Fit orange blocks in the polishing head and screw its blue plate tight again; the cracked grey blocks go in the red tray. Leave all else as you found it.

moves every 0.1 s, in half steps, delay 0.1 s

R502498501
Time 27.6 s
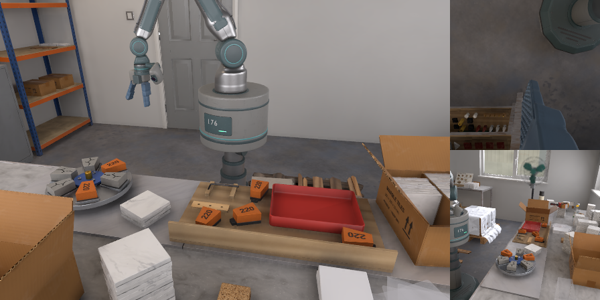C525 R409606594501600500588499452090e457460605

B504502500
B514507500
B528514500
B541520500
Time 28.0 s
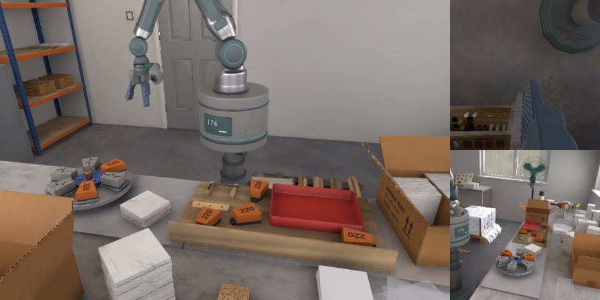C525 R409606589501600500588499452090e457460599

B550525500
B556528500
B557528500
B554526500
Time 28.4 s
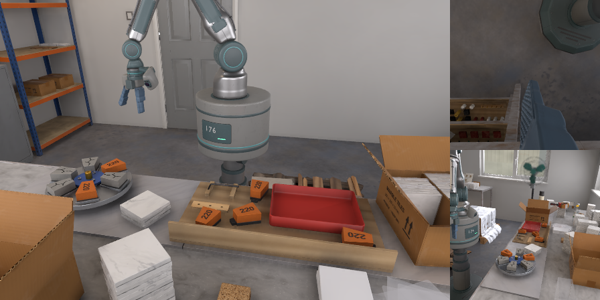C525 R408606564501600500588499452090e456460576

B546523500
B534517500
B520510500
R503496505
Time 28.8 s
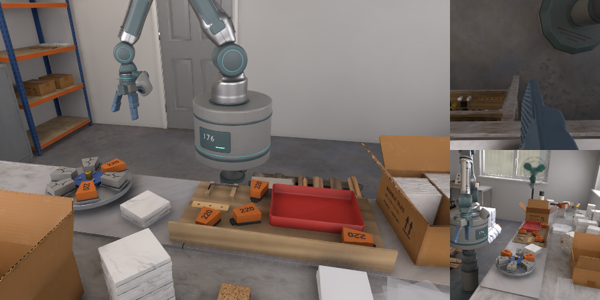C525 R408606548501600501588499452090e456460560

hold
hold
hold
hold
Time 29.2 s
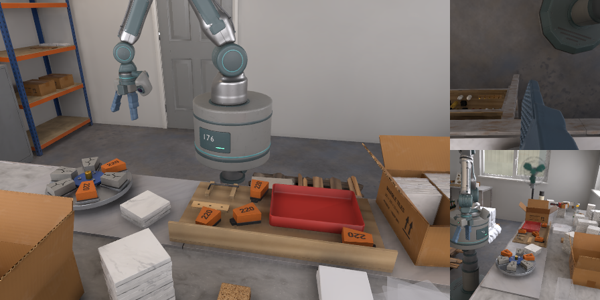C525 R408606548501600500588499452090e456460559

hold
hold
R506472493
R510444484
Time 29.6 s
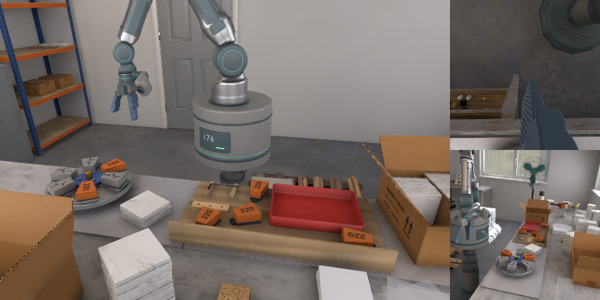C525 R408605547501600500588499452090e457459559

R515410473
R519390466
R520376462
R521374460
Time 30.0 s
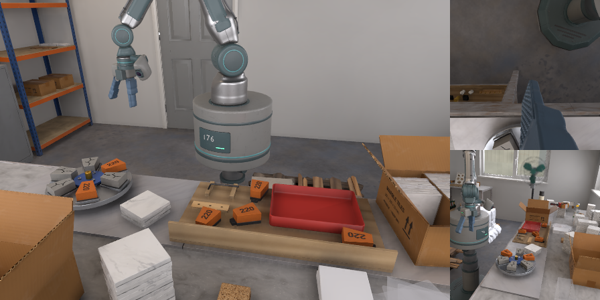C525 R411584541501600500588500452090e474452561

R520374462
R521376460
R527380453502506492500
R532388440502514484500
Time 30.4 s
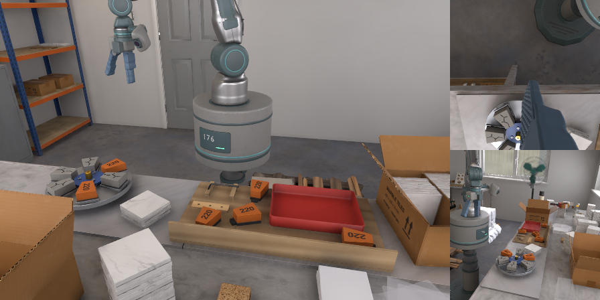C525 R414560533502600501587499451090e490449565

R544410421506528470500
R553434402509540457500
R561462388513552443500
R565482381513560435500
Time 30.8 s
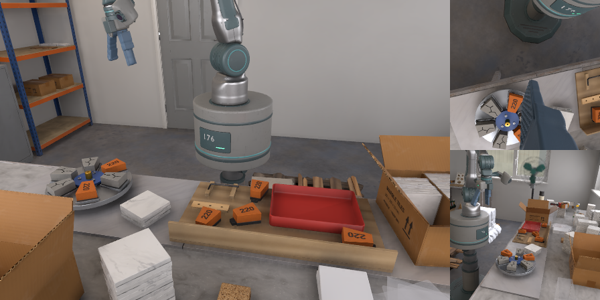C525 R423546514527596503570482431090e482451558

R568492377514564431500
R570494378514564431500
R568492375514564431500
R567492373512566431500
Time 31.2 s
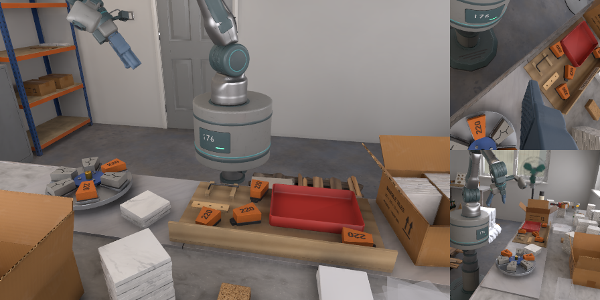C525 R436544489566575491522470407090e466458545

R563490372512566431500
R561490371514566431500
R557490372514564433500
R553492378513562435500
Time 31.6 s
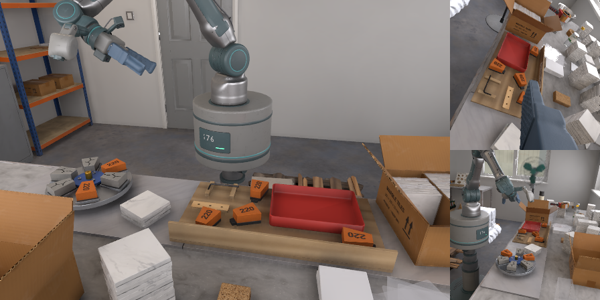C525 R447542464583542463468482407090e458465536

R543492402510550447500
R529494429508538463500
R514498462503522480500
R506500487
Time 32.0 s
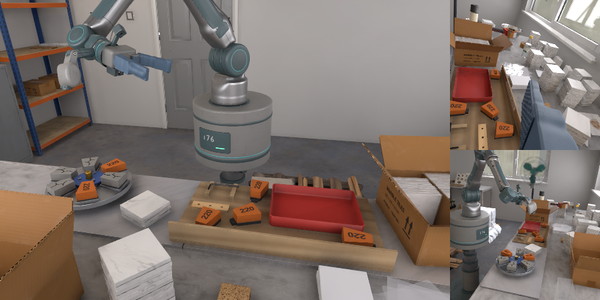C525 R453541448579522443442500419090e458466533

hold
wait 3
R504498501
R506496502
hold
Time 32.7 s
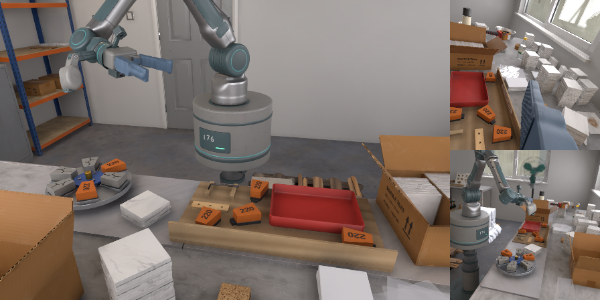C525 R453541448579521442441500419090e458466533

hold
hold
R528500512498492506500
R555500525498482516460
